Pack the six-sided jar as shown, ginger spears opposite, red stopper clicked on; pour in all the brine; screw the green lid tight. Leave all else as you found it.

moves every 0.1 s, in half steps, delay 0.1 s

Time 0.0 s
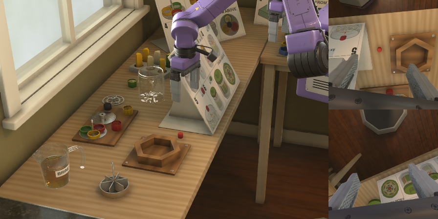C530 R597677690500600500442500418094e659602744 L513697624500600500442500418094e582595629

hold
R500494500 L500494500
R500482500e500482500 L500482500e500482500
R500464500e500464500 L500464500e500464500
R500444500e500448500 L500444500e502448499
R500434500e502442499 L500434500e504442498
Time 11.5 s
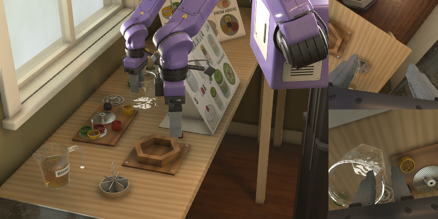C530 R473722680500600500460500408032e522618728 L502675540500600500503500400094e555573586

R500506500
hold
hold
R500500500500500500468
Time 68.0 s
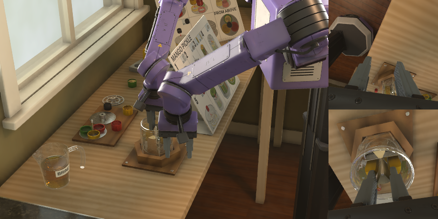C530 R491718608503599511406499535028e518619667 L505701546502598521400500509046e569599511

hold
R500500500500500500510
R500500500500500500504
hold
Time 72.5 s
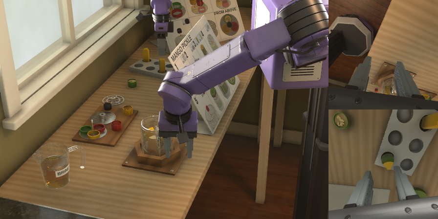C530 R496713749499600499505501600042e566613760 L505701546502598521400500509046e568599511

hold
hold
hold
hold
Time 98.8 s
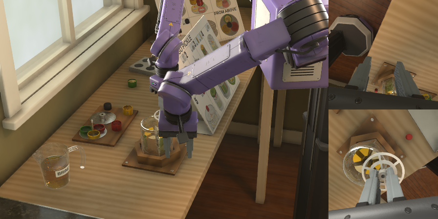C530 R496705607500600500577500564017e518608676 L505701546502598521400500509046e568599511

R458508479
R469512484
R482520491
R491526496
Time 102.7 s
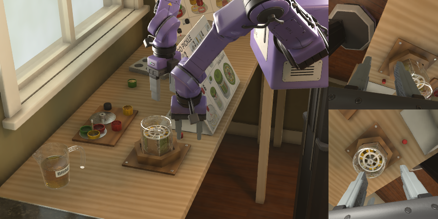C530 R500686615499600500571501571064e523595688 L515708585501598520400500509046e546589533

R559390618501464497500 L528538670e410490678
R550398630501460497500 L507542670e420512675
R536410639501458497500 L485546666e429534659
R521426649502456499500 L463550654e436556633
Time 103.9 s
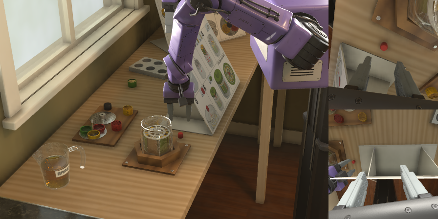C530 R503664685499600499513501599064e557599750 L508723632502598521400500509046e524600575

R496554665504458498500e567658594
R505562665504458498500e572674578
R513566663504458498500e582676559
R521570658504460498500e586672536
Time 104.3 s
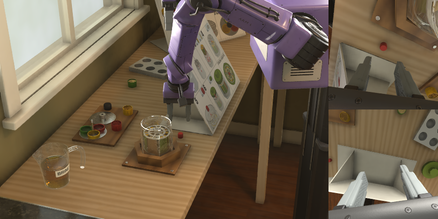C530 R502673711499600499490501599064e568625764 L508723632502598521400500509046e524600576

R526574653504460498500e592658515
R529578652504460498500e590632500 L499500498
R532580652504460498500
R538584651504460498500
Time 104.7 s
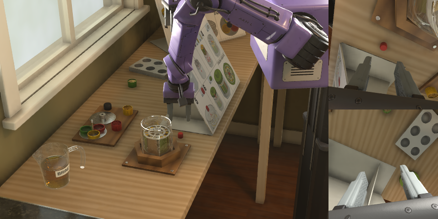C530 R506684734499600499468501595064e583648765 L508723632501598521400500509046e524600575

R545586648504460498500
R559590639504458498500
R575594623504458498500
R596598601504462498500
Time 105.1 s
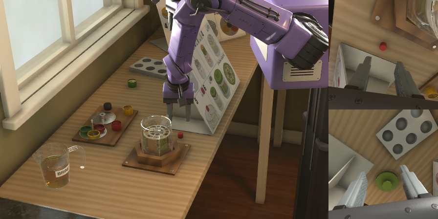C530 R513698756499600499448501585064e596657762 L508723632502598521400500509046e524600575

R612600577502468499500
R623596546502476499500
R622588522502484499500
R606574501502490499500
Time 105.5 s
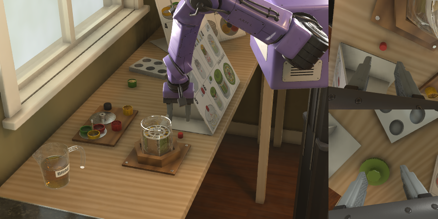C530 R531713766499600499436500577064e614663754 L508723632502598521400500509046e524600575

R581556491
R548534493e542514464
hold
R506506499
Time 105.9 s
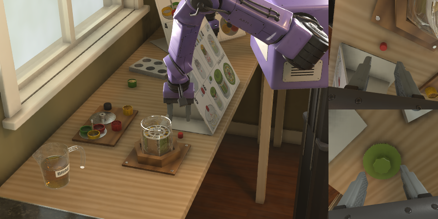C530 R541720765499600500434500575064e623665747 L508723632501598521400500509046e524600575

hold
hold
L503516494
L505534488
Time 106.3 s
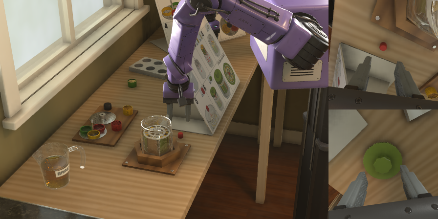C530 R541720765500600500434500575064e623665747 L508723632501598521400500509046e524600576

L505556488
L502568495
L501568497
L500558500
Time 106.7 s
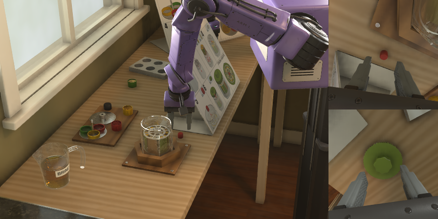C530 R541720765500600500434500575064e623665747 L509733631502598521400500509046e521606580

L500538500
L500520500
hold
hold
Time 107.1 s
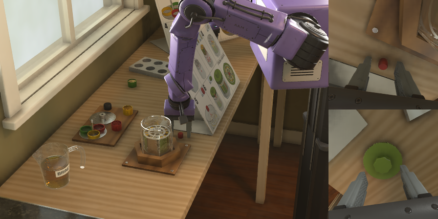C530 R541720765500600500434500575064e623665747 L509738631502598521400500509046e520609582

hold
L500500500500500500460
L500500500500500500460
L500500500500500500462
hold
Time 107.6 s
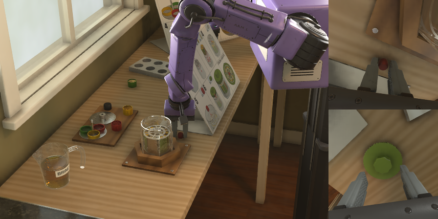C530 R541720765500600500434500575064e623665747 L509738631502598521400500509017e520609582

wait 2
L501478497
L498452492
L490414480
L483384468
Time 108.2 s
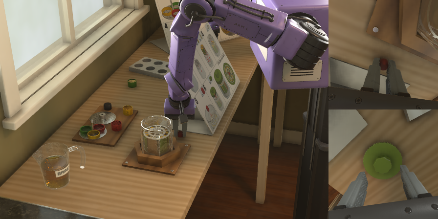C530 R541720765500600500434500575064e623665747 L508734630501598521400499509017e522605579

L476362458
L471354452
L460372444
L450404434
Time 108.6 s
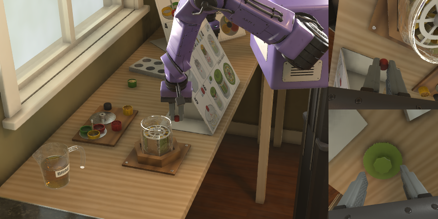C530 R541720765500600500434500575064e623665747 L505713624501598521400499509017e528594562

L434450417
L427486407e506530411
L430510413
L444518428
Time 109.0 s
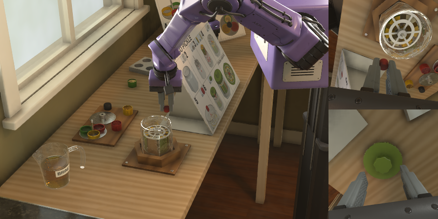C530 R541720765500600500434500575064e623665747 L495704612502598521400500509017e531596547

L465514455
L484508477
hold
hold
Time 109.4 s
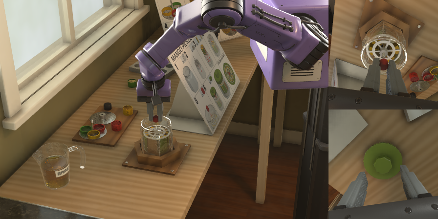C530 R541720765500600500434500575064e623665747 L489706604502598521400500509017e530599543

hold
hold
L503502501
L504504503
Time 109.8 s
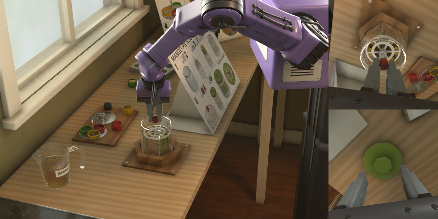C530 R541720765500600500434500575064e623665747 L489707604502598521400500509017e530599543

L504508503
L504512503
L503514501
L502514499
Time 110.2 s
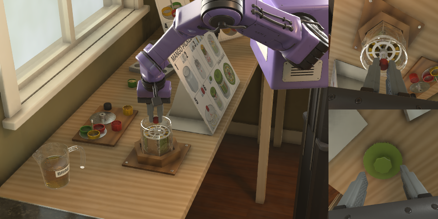C530 R541720765500600500434500575064e623665747 L490708604501598521400500509017e530599544

L500514500
L500514500
L500516500
L500516500
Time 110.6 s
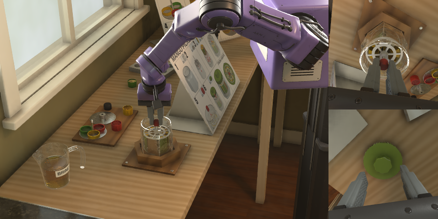C530 R541720765500600500434500575064e623665747 L490710604502598521400500509017e529600545

L500514500
hold
hold
hold
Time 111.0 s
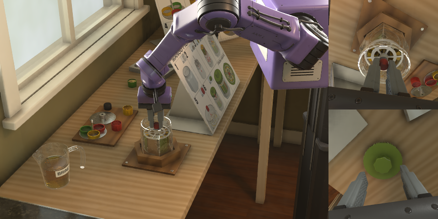C530 R541720765500600500434500575064e623665747 L490712604502598521400500509017e528601545

hold
L500504500
L500510500
L500514500
L500516500
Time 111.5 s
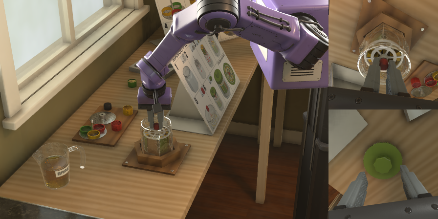C530 R541720765500600500434500575064e623665747 L490713604501598521400499509017e528602545

L500520500
L500524500
R497500499 L500526500
hold
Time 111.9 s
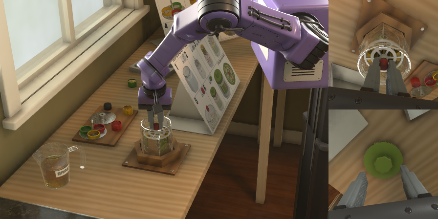C530 R542720765499600500434500575064e623665747 L490713605501598521400499509017e527602546

hold
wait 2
L502512499
L502504499
L500496500
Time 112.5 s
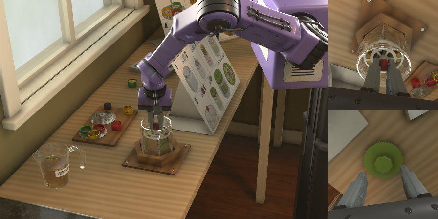C530 R542720765500600500434500575064e623665747 L490714605501598521400499509017e527602546

L500492500
L500490500
hold
hold
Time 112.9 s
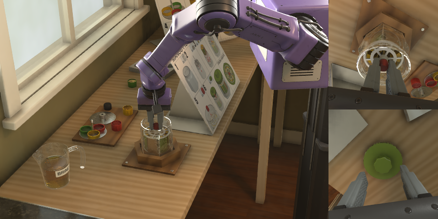C530 R541720765500600500434500575064e623665747 L490713605502598521400500509017e528601546

hold
hold
L499502498
L502506499
L502506499
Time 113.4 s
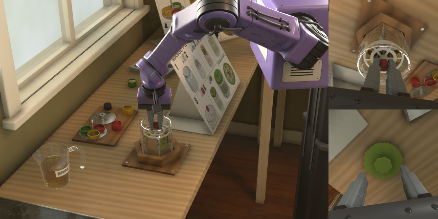C530 R541720765500600500434500575064e623665747 L490713604502598521400500509017e528602546

L502504499500500500513
hold
hold
L500500500
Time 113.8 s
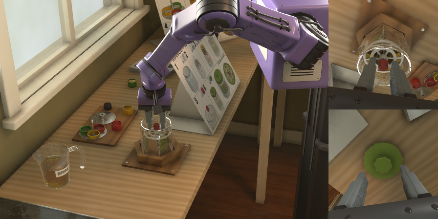C530 R541720765500600500434500575064e623665747 L490713604502598521400500509030e528602546

L500496500
L500482500
L499464498500500500508
L495446494503498501500
L485438488507496501500
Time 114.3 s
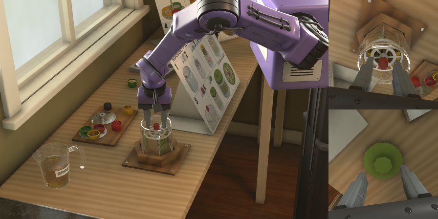C530 R541720765500600500434500575064e623665747 L490710604501598521400500509038e529600545

L460448471520486499500
L435466453535476498500
L407490434549466499500
L390508420557462502500
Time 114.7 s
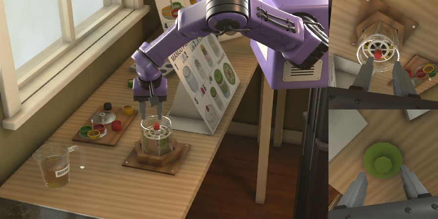C530 R542720765500600500434500575064e623665747 L483702600500595532400499501038e534604532

L382526413559460505500
L380538412558458508500
L377548415557458513500
L376552418556458516500
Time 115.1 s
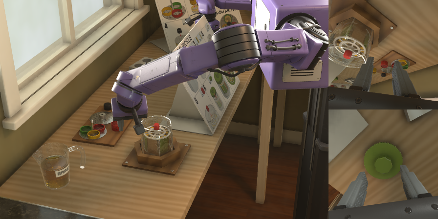C530 R541720765500600500434500575064e623665747 L465706587488580559402500480038e537624519

L379554428549462517500
L385552440540466515500
L404546460527476513500
L426536480
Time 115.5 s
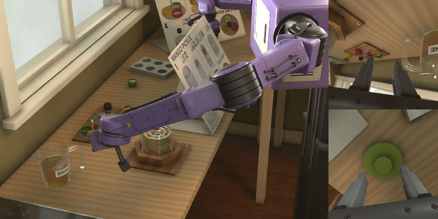C530 R541720765500600500434500575064e623665747 L447714576470562573408500461038e535642519

L455522496507494505500
L477510503
hold
hold
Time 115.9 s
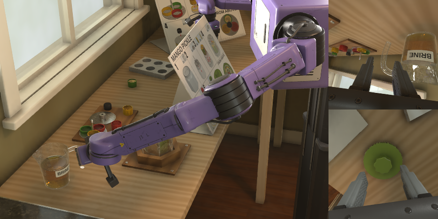C530 R541720765500600500434500575064e623665747 L440718574465557574409500458038e532647523

L498500501
hold
hold
L493504513
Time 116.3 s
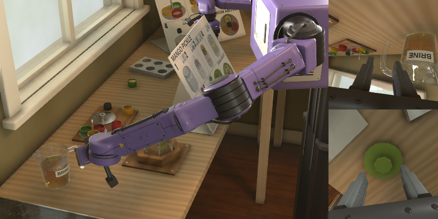C530 R541720765500600500434500575064e623665747 L439718574465557574410500457038e532647523

L486512525
L478524541
L475534551
L474540554
